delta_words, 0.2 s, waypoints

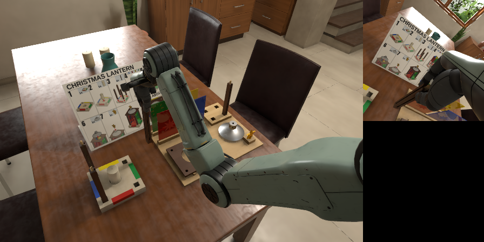R -120 517 620, 1 100 1, -47 -1 88, 3, tips 20 40 148, 23 71 150, 8 54 76, -13 52 67. Base. Camera 809, 1 69 72, 100 -1 0

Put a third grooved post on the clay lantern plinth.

R left 55 down 2 near 27 tipaway 0 close 3t504522492i503476491m500500501r500500500 B500500500
